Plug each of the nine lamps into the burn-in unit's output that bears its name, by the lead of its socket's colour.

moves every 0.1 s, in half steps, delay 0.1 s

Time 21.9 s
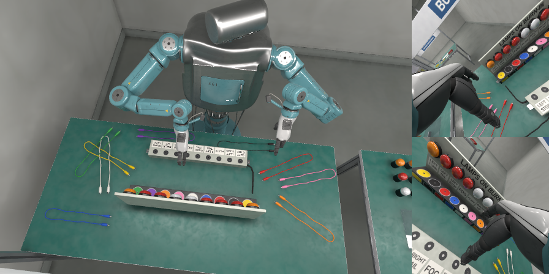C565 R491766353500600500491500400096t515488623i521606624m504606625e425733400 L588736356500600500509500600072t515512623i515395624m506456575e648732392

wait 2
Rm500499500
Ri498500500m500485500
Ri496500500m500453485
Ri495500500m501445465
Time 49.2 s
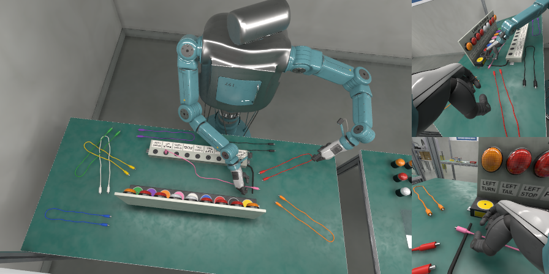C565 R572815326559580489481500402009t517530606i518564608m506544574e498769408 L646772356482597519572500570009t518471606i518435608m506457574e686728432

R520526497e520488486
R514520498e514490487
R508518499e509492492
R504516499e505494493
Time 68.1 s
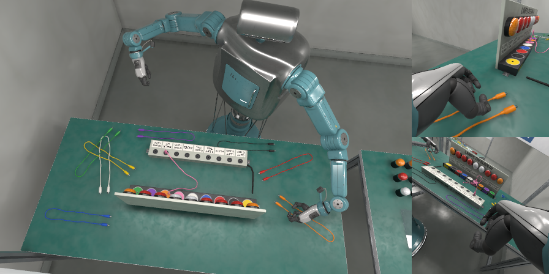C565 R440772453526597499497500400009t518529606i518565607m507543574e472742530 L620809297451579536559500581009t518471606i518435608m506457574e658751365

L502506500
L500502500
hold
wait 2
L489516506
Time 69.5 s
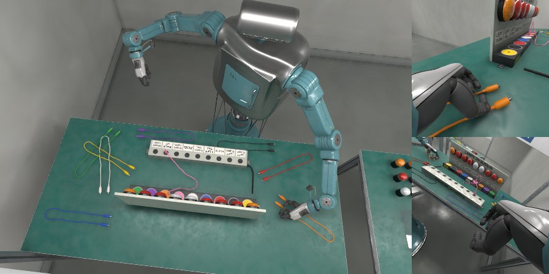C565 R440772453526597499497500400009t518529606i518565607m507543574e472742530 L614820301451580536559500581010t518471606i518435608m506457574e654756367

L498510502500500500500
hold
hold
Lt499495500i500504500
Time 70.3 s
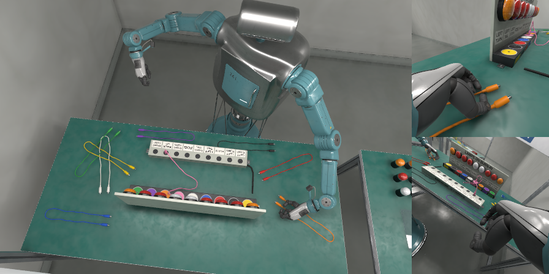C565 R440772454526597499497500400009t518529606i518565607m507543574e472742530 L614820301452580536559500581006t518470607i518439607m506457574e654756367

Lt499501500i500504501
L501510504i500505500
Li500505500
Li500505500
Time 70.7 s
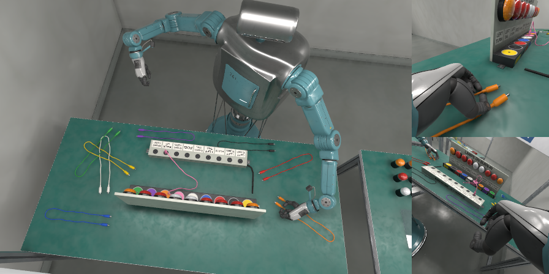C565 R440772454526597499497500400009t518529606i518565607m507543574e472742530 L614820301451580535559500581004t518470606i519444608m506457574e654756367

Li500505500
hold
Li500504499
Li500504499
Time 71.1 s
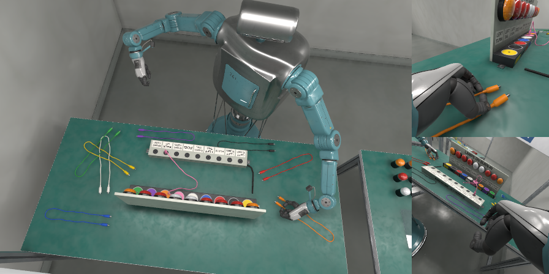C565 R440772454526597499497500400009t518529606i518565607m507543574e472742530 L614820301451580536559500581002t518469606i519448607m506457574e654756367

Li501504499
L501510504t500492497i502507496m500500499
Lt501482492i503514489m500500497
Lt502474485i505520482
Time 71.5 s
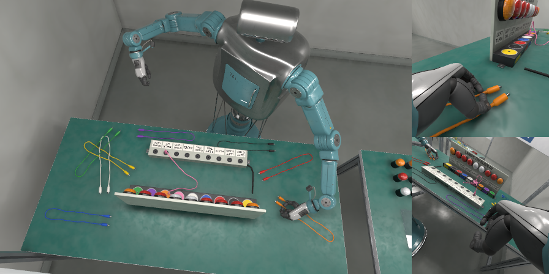C565 R440772454526597499497500400009t518529606i518565607m507543574e472742530 L614821301452580536559500581000t519467606i520451607m506457573e654756367

Lt502475485i505520482m500500497
Lt502476485i505520482m500500497
Li505521482m500500497
Lm500500497
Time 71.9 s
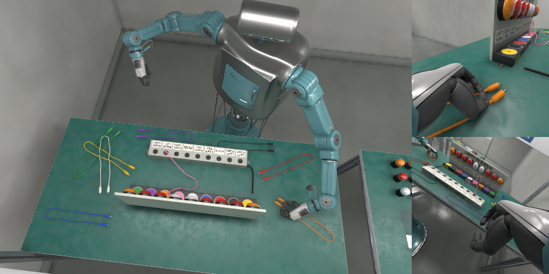C565 R440772454526597499497500400009t518529606i518565607m507543574e472742530 L614821301451580536559500581000t520464606i520452606m506457569e654756367

Lt502476484m500500497
L498508502t502475483m500500497
Li506521481m500500497
L498496502500502500500
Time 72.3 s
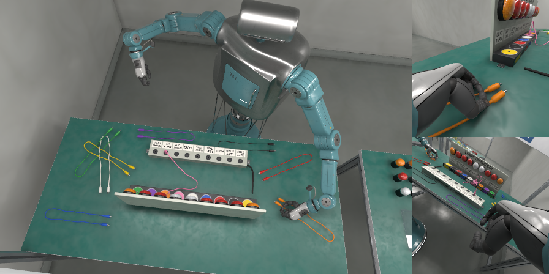C565 R440772454526597499497500400009t518529606i518565607m507543574e472742530 L614820301451580536559500581000t519464606i520452607m506457565e654756367

L496472503500506500500m500499498e520484501
L490436504500516500500t502475482i506521480e530468495
L483404507500528500500t502478485i505519483m500499498e530454483
L473384511500538500500t502479486i505518484m500499499
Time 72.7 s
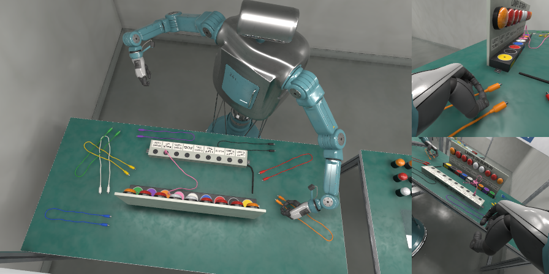C565 R440772453526597499497500400009t518529606i518565607m507543574e472742530 L612809302456580540568500574000t519464607i520452608m506456563e659751366

L466378514498542498500t502477484i505520482
L460382527497544496500t502474481i506522479
L458392550495546497500
L460416576493546497500
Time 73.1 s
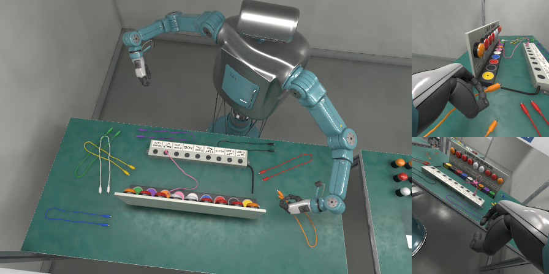C565 R440772453526597499497500400009t518529606i518565607m507543574e472742530 L605785309472582550587500549000t519464607i520452608m506455562e663740361

L465446601493546497500
L456472613491546497500
L442488609487546498500e510498510
L418498593486544498500e493492485
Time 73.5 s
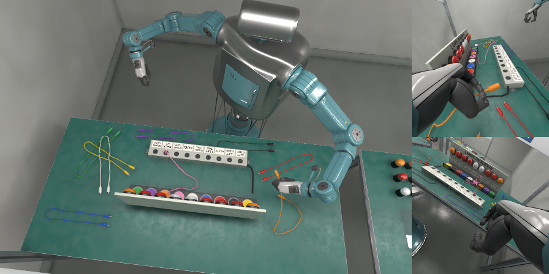C565 R440772453526597499497500400009t518529606i518565607m507543574e472742530 L596777330492587549598499518000t519464607i520452608m506455562e667738365

L399500574484544501500e468492457
L387500554480540501500e442514447
L383500540478538504500e417546451
L380500533477536506500e397562457
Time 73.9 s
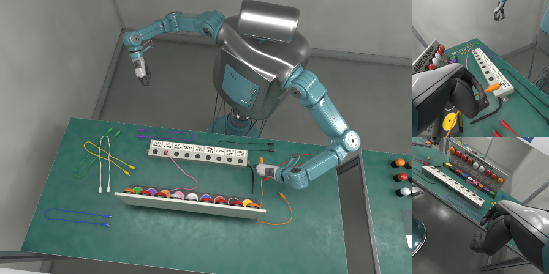C565 R440772453526597499497500400009t518529606i518565607m507543574e472742530 L575777343505593537599499488000t519464607i520452608m506455562e657741355

L373500526473534509500
L370498522469532509500
L370498520467532512500
L371498518468530516500
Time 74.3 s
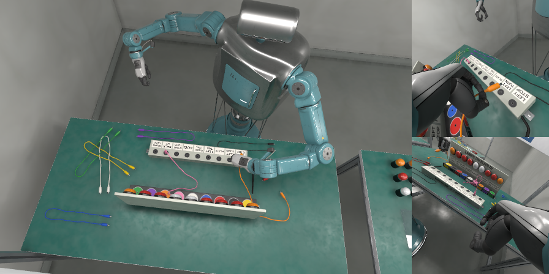C565 R440772453526597499497500400009t518529606i518565607m507543574e472742530 L548777347507599515593499464000t519464607i520452608m506455562e632751348

L371498516467528518500
L373498516465524520500
L373500516463522522500
L373500516464520524500
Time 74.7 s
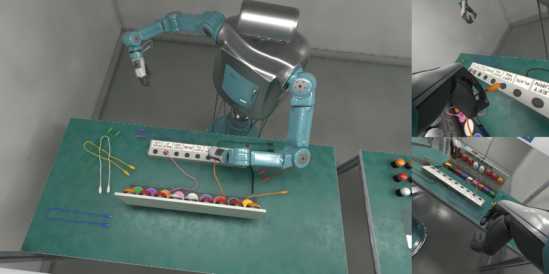C565 R440772453526597499497500400009t518529606i518565607m507543574e472742530 L521777349494599490585500447000t519464607i520452608m506455562e609754347

L373500516464518526500
L375500517464516528500
L375500517463514531500
L375500519463510531500
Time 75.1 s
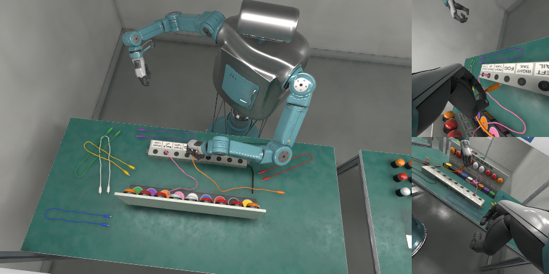C565 R440772453526597499497500400009t518529606i518565607m507543574e472742530 L494776352474591467578500437000t519464607i520452608m506455562e591754351

L376502523463508533500
L378502533465508532500
L385504550465506532500
L390508559465504534500
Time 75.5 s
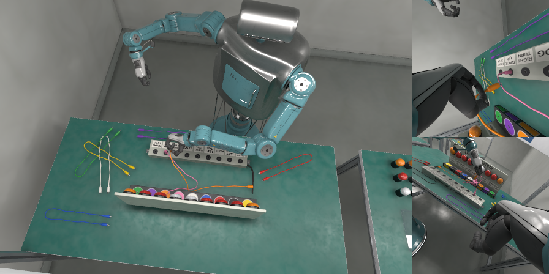C565 R440772453526597499497500400009t518529606i518565607m507543574e472742530 L468776358454571448574499433000t519463607i520452608m506455562e576754360

L392518559467502534500e439508569
L408538546472502529500e446496554
L447570525479500522500e471498533
L483586507488500512500e493508519
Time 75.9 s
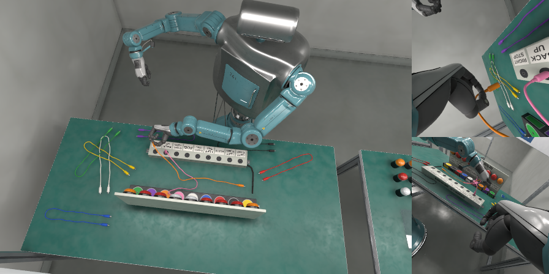C565 R440772454526597499497500400009t518529606i518565607m507543574e472742530 L449782367441549436573499432000t519463607i520452608m506455562e565754371

L502574498e500510512
L504550499t502475482i506521479e499506506
L502528500t502479485i505519483m500500499e498500502
L500516500t501483489i504516487m500499498e498498500
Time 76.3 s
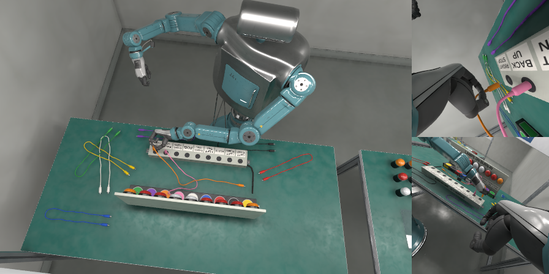C565 R440772453526597499497500400009t518529606i518565607m507543574e472742530 L449793367440546435573500432000t519463607i520452608m506455562e565755373

Lt500486492i503512490
Lt500487493i503512491m501500500
L502500498m500501501
hold
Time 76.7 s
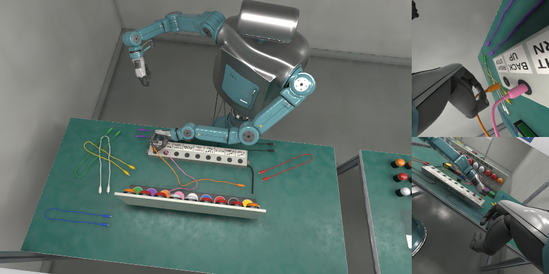C565 R440772453526597499497500400009t518529606i518565607m507543574e472742530 L449793367440546435573500432000t519464607i519452608m507455561e565755373

Lm500500501
hold
hold
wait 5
L501506504503500493500
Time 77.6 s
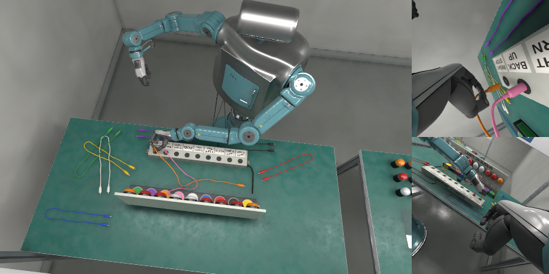C565 R440772453526597499497500400009t518529606i518565607m507543574e472742530 L449793367440546435573500432000t519464607i519451608m507455562e565755373

L501510506506500489500e486476488
L501512504505500491500e486478490
L500512500501500496500e493488495
L500512502e496496499
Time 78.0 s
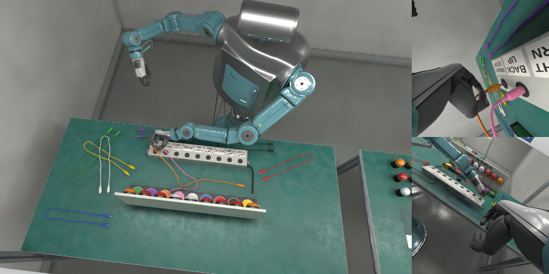C565 R440772453526597499497500400009t518529606i518565607m507543574e472742530 L449796368443551436573497432000t519464607i519451608m507455562e563752372

L500510500e496496501
L500512498e496496503
L500516498t500484490i503514488e494498503
L500518498t501482488i504516486e495500505
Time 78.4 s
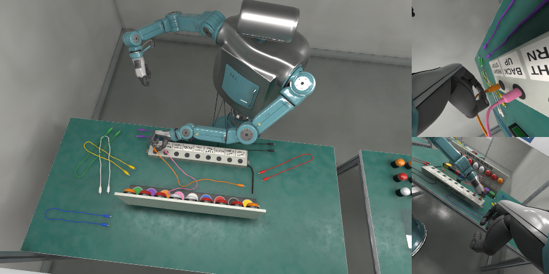C565 R440772454526597499497500400009t518529606i518565607m507543574e472742530 L449797368442551436573498432000t519464607i519451608m507455562e562751372

L501520496t501479486i504518484e497500505
L501524496t502477485i505520482e497502507
L503526495t502475483i505521480e497504507
L503530493t503474482i506522479
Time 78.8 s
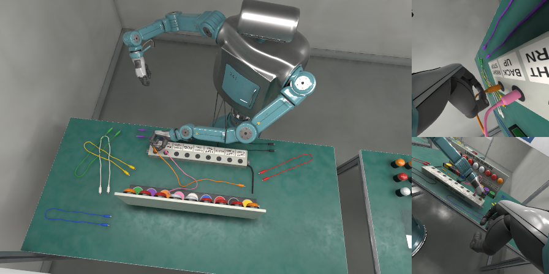C565 R441772454526597499497500400009t518529606i518565607m507543574e472742530 L448798369442551437573498431000t519464607i520451608m507455562e561750372

L503530493
L503532495
L504536497
hold
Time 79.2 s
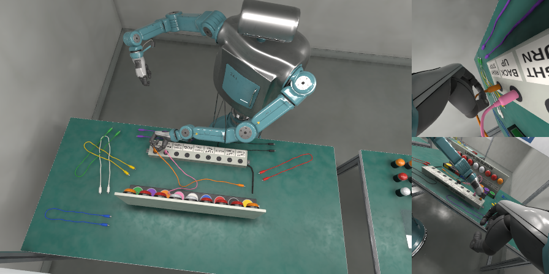C565 R441772454526597499497500400009t518529606i518565607m507543574e472742530 L448799368442550436573498431000t519464607i520451608m507455562e560750373

hold
L502518498t502475482
L500504500500500500500t501481488i504514486m500501503
L500500500t499495496i500498496m500501504
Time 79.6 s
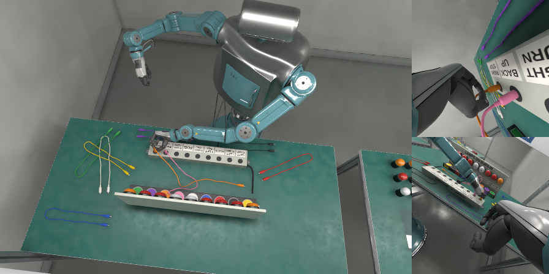C565 R440773453526597499497500400009t518529606i518565607m507543574e472742530 L448799368442551437573497431000t519464607i520451608m507455563e561750371

L503498504t498506500i498486500m500503508
L513488516t498508500i498484500m499501509
R502500498 L523470529500498502500t499510501i498486501e522504476
R513498484500502500500 L530442531500486500500t500504501i499495501e515492471
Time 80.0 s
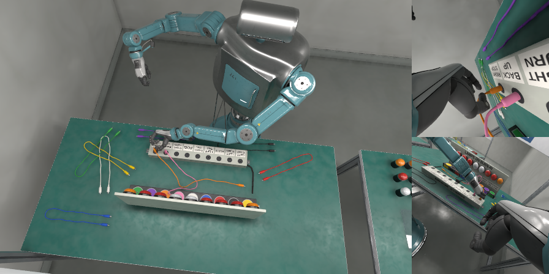C565 R440772453526597499497500400009t518529606i518565607m507543574e472742530 L451796371442551436573498432009t517470606i518436607m506457572e563751369

R529498467500504498500 L529412528502472500500m500499502e500474474
R549496445499508496500 L534396510504460499500t500499500e491470481
R564494426499514492500 L545400490508454497500e494482489
R576494412498518490500 L570434470513452494500
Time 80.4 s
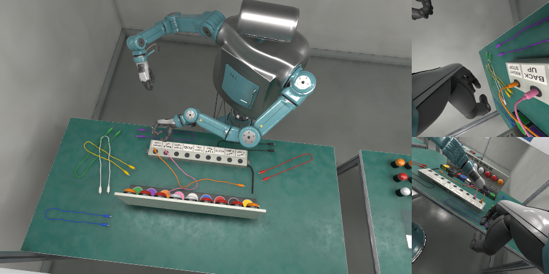C565 R450771443529596497491500400009t518529606i518565607m507543574e471743527 L459776373460553425588499452010t517471606i517435608m506456574e563746364

R579494405498522488500 L594470456517452493500
R583492405498524488500e489534449 L609492449523454492500
R583492405496524489500e493546434 L611498449529458491500
R583492405496524489500e499554423 L609500449537462492500
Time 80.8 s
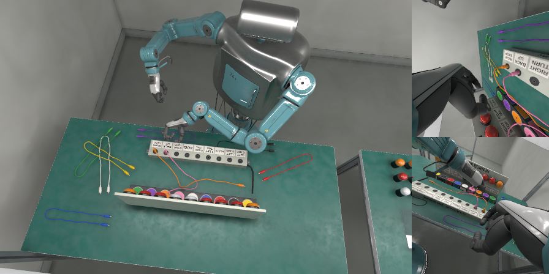C565 R467770423535593491475500403009t518529606i518565607m507543574e468750517 L481773364486567427598500481010t517471606i517435608m506456574e573750359

R583492405496526487500e508556413 L607500449542466495500
R583492405494526487500e516558404 L607500451548470498500
R583492405494526487500e527558398 L605500452551474499500
R581492405494528487500 L603502452555478499500
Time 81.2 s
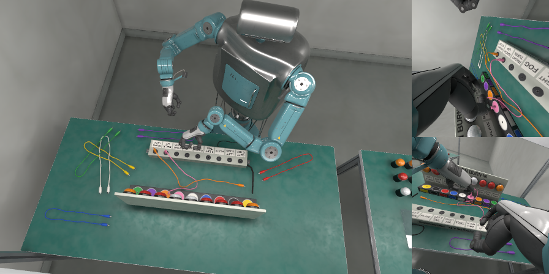C565 R485768403541589481458500409009t518529606i518565607m507543574e471762497 L504773355501587451600501502010t517471606i517435608m506456574e590754351

R581492405494528489500 L599502453557482500500
R581494405492526489500 L600502455558486504500
R581492405492524489500 L598500455558490506500
R582492407492524491500 L600498455558494506500
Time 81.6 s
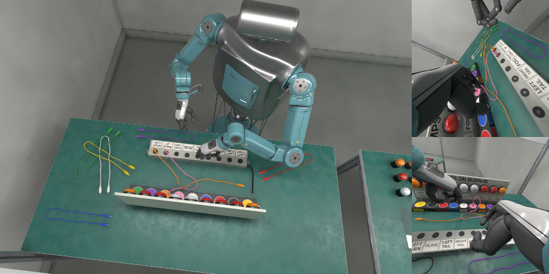C565 R502766382544584469442500419009t518529606i518565607m507543574e482770474 L524774347501600490599500513010t517471606i517435608m506456574e614754347

R582492409493522493500e543502407 L600498455556496507500
R573494419493518493500e509478421 L606498454546496506500
R559496431495514495500e493468432 L614498452533498504500
R544496448495510497500e503478449 L619498449519500503500
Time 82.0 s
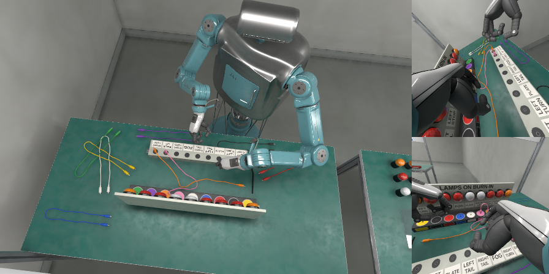C565 R517765364543581460432500427009t518529606i518565607m507543574e487767457 L547773338496597523599500515010t517471606i517435608m506456574e638748348

R530496464497508496500e516490465 L621498449
R517498481 L623498449
L621498449
L610498453e564450528
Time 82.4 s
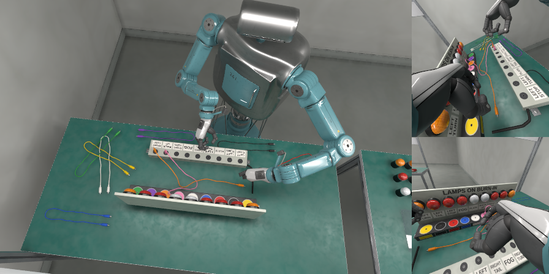C565 R522764359543580458429501429009t518529606i518565607m507543574e489766452 L572773328495597526599501515010t517471606i517435608m506456574e659734353

L595498460e541476527
L572500469
L550500481
L527502491
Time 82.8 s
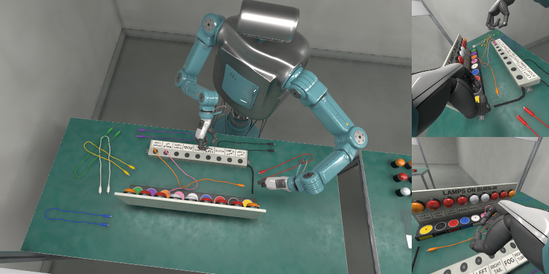C565 R521764359543580458429500429009t518529606i518565607m507543574e489766452 L588772321495597526599501515010t517471606i517435608m506456574e665732358

hold
hold
hold
B501499503
B502495512
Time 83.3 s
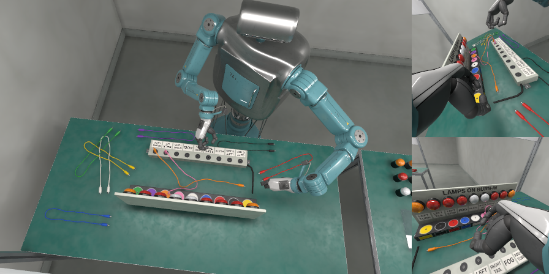C565 R521764359543580458429500429009t518529606i518565607m507543574e489766452 L589772320496597526599500515010t517471606i517435608m506456574e666732359

B504490525
B506485538
B508480549
B510476558
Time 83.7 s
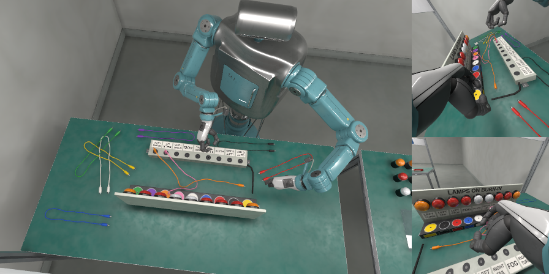C565 R525764357546580462436500423009t518529606i518565607m507543574e484766445 L596772324494597525597500524010t517471606i517435608m506456574e669732371

B512473566
B514471571
B514471574
B514471574
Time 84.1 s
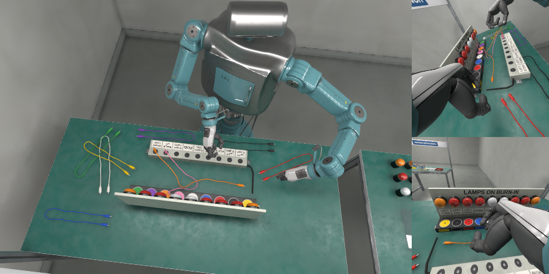C565 R533764352553580472453500412009t518529606i518565607m507543574e475766429 L610772334489597524590500543010t517471606i517435608m506456574e672732396

B513471573
B512473569
B511475562
B510479553
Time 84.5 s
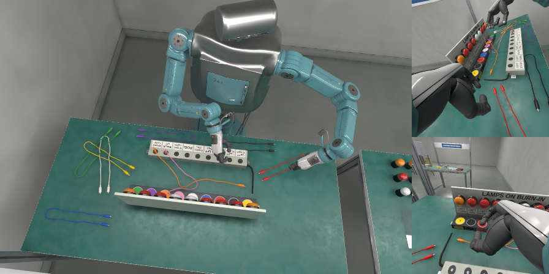C565 R544764348558580484473500404009t518529606i518565607m507543574e470766411 L622772348484597520579500562010t517471606i517435608m506456574e670732421

B508483543
B505488531
B503492518
hold
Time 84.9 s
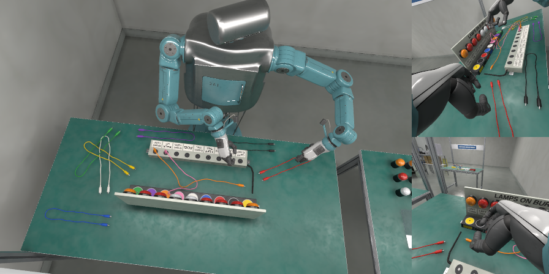C565 R550764347560580491484500401009t518529606i518565607m507543574e469766403 L627772356481597519571500570010t517471606i517435608m506456574e667732432

hold
hold
hold
hold
